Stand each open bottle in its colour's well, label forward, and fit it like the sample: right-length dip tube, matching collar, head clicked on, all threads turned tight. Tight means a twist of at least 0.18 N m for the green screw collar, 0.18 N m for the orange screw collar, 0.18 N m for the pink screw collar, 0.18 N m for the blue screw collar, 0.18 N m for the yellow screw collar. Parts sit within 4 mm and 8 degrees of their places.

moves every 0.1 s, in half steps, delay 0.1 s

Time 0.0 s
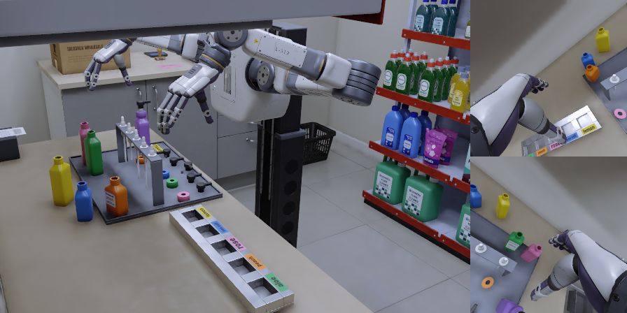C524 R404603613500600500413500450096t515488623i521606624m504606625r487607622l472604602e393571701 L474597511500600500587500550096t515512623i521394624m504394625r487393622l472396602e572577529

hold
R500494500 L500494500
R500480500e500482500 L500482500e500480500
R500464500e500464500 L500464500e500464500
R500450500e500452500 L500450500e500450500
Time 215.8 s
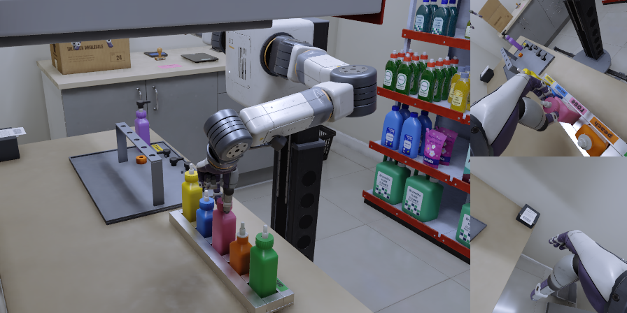C524 R374585682500600500410500456096t515488623i521606624m504606625r487607622l472604602e444571751 L496631478499600499512499401023t519472624i524433625m505436625r490458556l478458551e561572497

L501500502502530499500t496470488m501511495
L503500500500522500500
L500500500500498500500
Lt492470488m500510496
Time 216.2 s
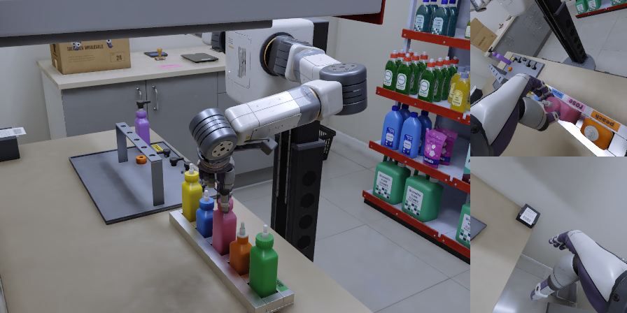C524 R374586682500600500410500456096t515488623i521606624m504606625r487607622l472604602e444571751 L496631478500600500499500400022t520472624i524433625m506437625r490458556l478458551e558572496

hold
hold
hold
L501500502500494500500t495478492i499513496m500508496
L501500502500490500500t498492498i500504499m500503499
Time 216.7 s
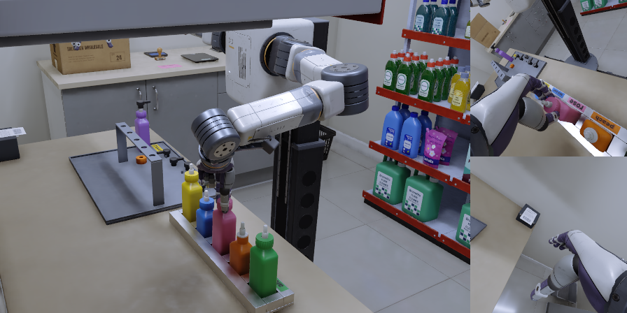C524 R374586682500600500410500456096t515488623i521606624m504606625r487607622l472604602e444571751 L496631478500600500504500400023t518472624i524433625m505436625r490458556l478458551e559572497

L503500500500486500500t500501500i500499500m500499500
L500496500500488500500t500503500i500497500m500497500
L500472500500492500500t500504500i500495500m500495500
L498446501500496500500t498509500i500491500m500490500r500500503l501502502
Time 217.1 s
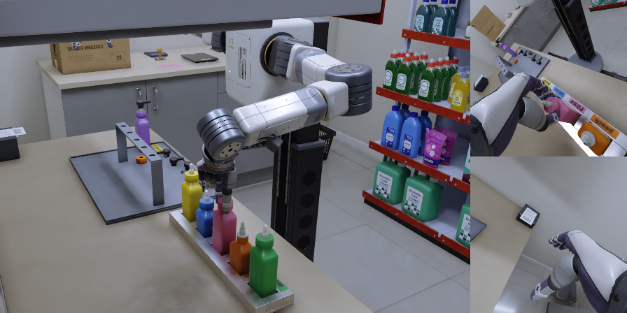C524 R374585682500600500410500456096t515488623i521606624m504606625r487607622l472604602e444571751 L496630478500600500512500401028t519475624i524430625m505434625r490458556l478458551e561573497

L497426508499488498500t498507500i500495500r500501504l500501503
L490426522500474497500t497504500m501495500r500502507l501502506
L475446554502460496500
L460470582503450495500r500499503l500500503
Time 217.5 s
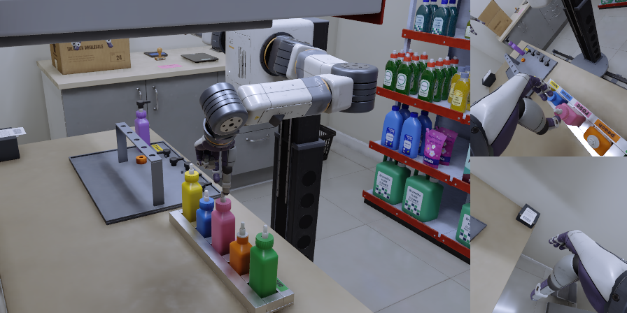C524 R374585682500600500410500456096t515488623i521606624m504606625r487607622l472604602e444571751 L494615483502600500529499404043t516482624i524424625m506425625r490459563l479461557e565572498

L450492601503448495500r500500502l500500502
L450506604503450495500r500500502
L450514607503452497500
L450514604503452497500r500501501l501500501
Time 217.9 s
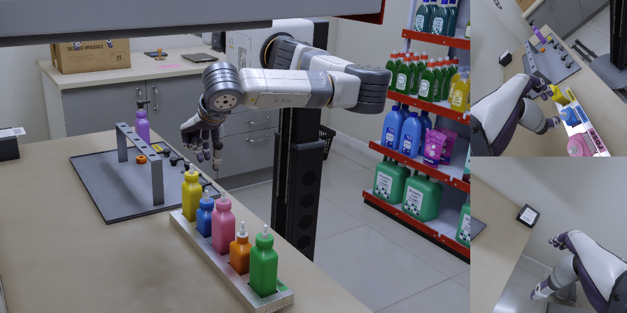C524 R374586682500600500410500456096t515488623i521606624m504606625r487607622l472604602e444571751 L484615504505600502560499420043t515482624i524424625m506425625r490459565l478461559e571573500

L450514607506452498500
L449514606506454498500
L449514606504454499500
L450514604504454499500
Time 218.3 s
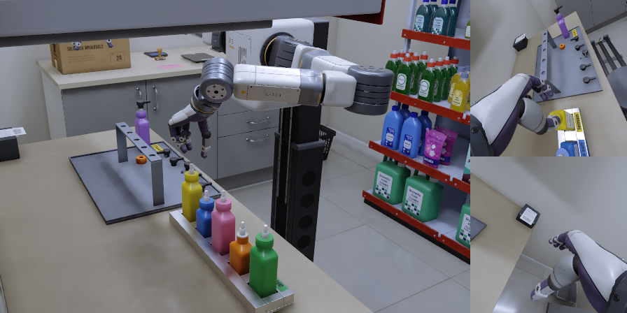C524 R374585682500600500410500456096t515488623i521606624m504606625r487607622l472604602e444571751 L473618526506600507583499445043t515482624i524424625m506425625r490460566l479461560e570573500

Re502500499 L451514606504452499500e457482487
L451514606506454500500e439476484
L450512604506454500500e420474482
L452516603507454499500e401472483
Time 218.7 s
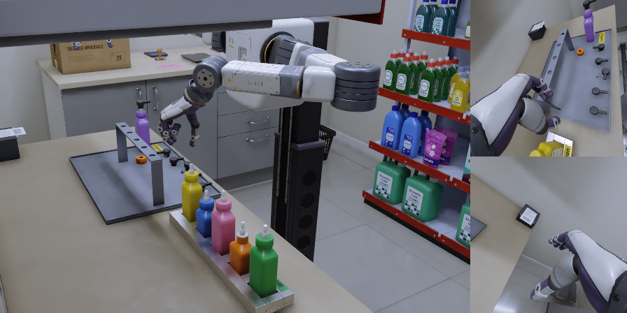C524 R374585682500600500410500456096t515488623i521606624m504606625r487607622l472604602e444571751 L464620547504599512597499474043t515482624i524424625m506425625r490460566l479461560e558569496

L452514603507454499500e375474490
L452512603506452500500e352474501
Re502498499 L451512606506450500500
L450512607507450502500
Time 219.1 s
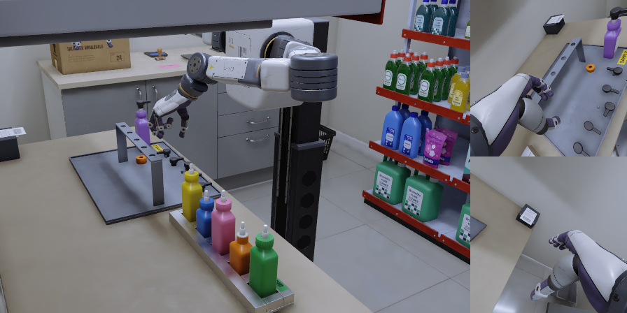C524 R374586682500600500410500456096t515488623i521606624m504606625r487607622l472604602e443572751 L454623569500599516600499507043t515482624i524424625m506425625r490460566l479461560e529564496

L448510608505452503500
L451514606505452503500
L451516606505452503500
L453520604507450502500e344520619
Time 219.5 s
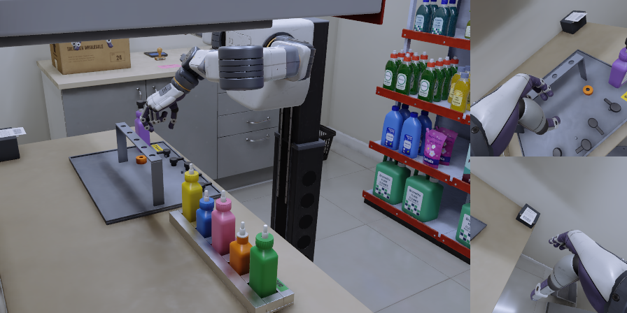C524 R374586682500600500410500456096t515488623i521606624m504606625r487607622l472604602e444571751 L444625588493598518594500535043t515482624i524424625m506425625r490460566l479461560e491565512

L455532600505446503500e362528631
L459548594505444503500e386548637
Re503498500 L473574566504446505500e421570611
L487594530504452505500e456576575
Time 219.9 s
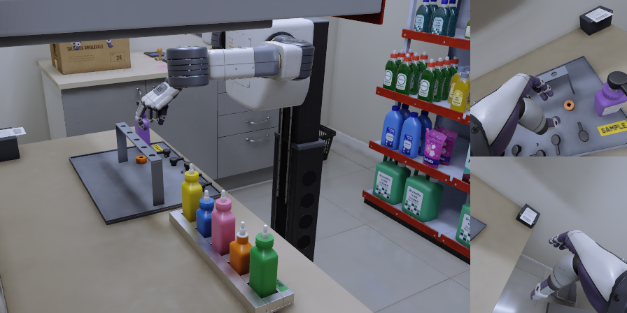C524 R374586682500600500410500456096t515488623i521606624m504606625r487607622l472604602e444571751 L435633608484597518574499568043t515482624i524424625m506425625r490460566l479461560e467575537

L483584499503468503500
L473562484501484502500
L466542479
L467534481
